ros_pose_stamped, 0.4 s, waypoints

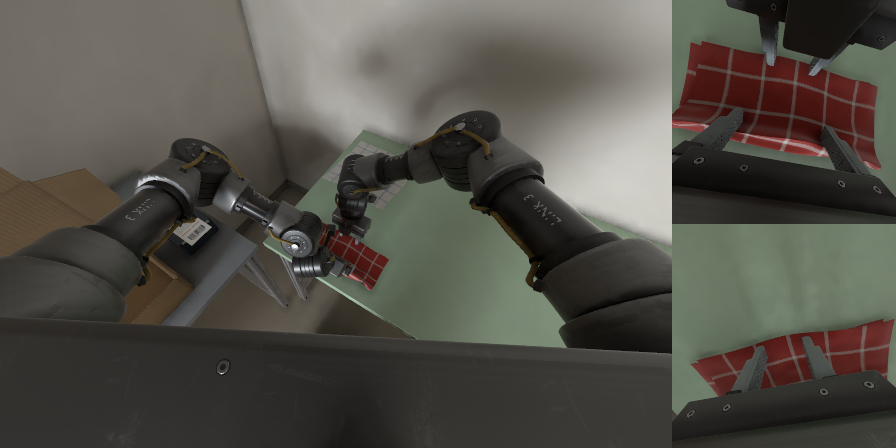R 505 -23 822, 0 0 -100, -49 -87 0, 50. L 422 19 822, 43 -25 -87, -49 -87 0, 108. Base. Head 3 58. Camera 119 3 1514, 53 3 -85, 5 -100 0
right_pose: {position: {x: 0.5050, y: -0.0233, z: 0.8218}, orientation: {x: 0.967, y: -0.254, z: 0.002, w: 0.000}}
right_gripper: {position: 0.0503}
left_pose: {position: {x: 0.4217, y: 0.0187, z: 0.8223}, orientation: {x: 0.934, y: -0.247, z: 0.250, w: 0.066}}
left_gripper: {position: 0.1082}
base: {forward: 0.0000, left: 0.0000, turn_left: 0.000}
head: {pan: 0.051, tilt: 1.012}

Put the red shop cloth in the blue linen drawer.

right_pose: {position: {x: 0.5028, y: -0.0203, z: 0.8107}, orientation: {x: 0.967, y: -0.254, z: 0.001, w: 0.000}}
left_pose: {position: {x: 0.4218, y: 0.0187, z: 0.8222}, orientation: {x: 0.934, y: -0.247, z: 0.250, w: 0.066}}
head: {pan: 0.048, tilt: 1.012}
